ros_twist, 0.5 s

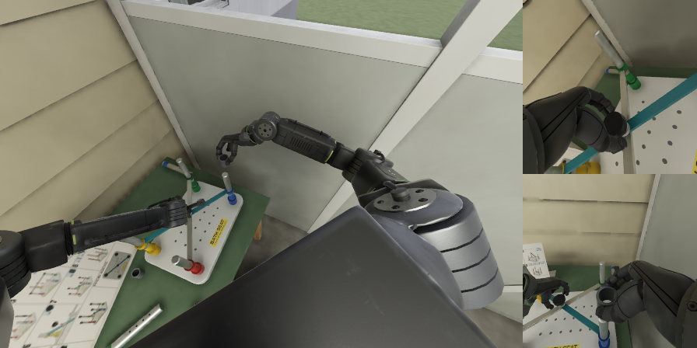R 518 -110 364, -18 59 -78, 96 29 0, 27, tips 13 17 104, 20 55 106, 5 57 105, -8 36 47, -18 35 43. L 496 91 194, 0 -1 -100, -98 -19 0, 46, tips 13 -8 104, 20 -67 106, 5 -67 105, -8 -34 56, -18 -33 50. Base. Camera 117 -35 834, 49 -28 -82, -49 -87 0

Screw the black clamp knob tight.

right_twist: {linear: {x: 0.000, y: -0.001, z: 0.000}, angular: {x: 0.00, y: 0.00, z: 0.00}}
right_gripper: {position: 0.012}
right_thumb: {thumb_x: 0.000, thumb_y: 0.000, thumb_z: 0.000}
right_index: {index_x: 0.000, index_y: 0.000, index_z: 0.000}
right_middle: {middle_x: 0.000, middle_y: 0.000, middle_z: 0.000}
right_ring: {ring_x: 0.000, ring_y: 0.000, ring_z: 0.000}
right_little: {little_x: 0.000, little_y: 0.000, little_z: 0.000}
left_twist: {linear: {x: 0.000, y: 0.000, z: 0.000}, angular: {x: 0.01, y: 0.01, z: 0.01}}
left_gripper: {position: 0.039}
left_thumb: {thumb_x: 0.001, thumb_y: -0.007, thumb_z: 0.000}
left_index: {index_x: 0.000, index_y: 0.009, index_z: 0.000}
left_middle: {middle_x: 0.000, middle_y: 0.007, middle_z: -0.001}
left_ring: {ring_x: 0.000, ring_y: 0.000, ring_z: 0.000}
left_little: {little_x: 0.000, little_y: 0.000, little_z: 0.000}
cmd_vel: {linear: {x: 0.000, y: 0.000}, angular: {z: 0.000}}
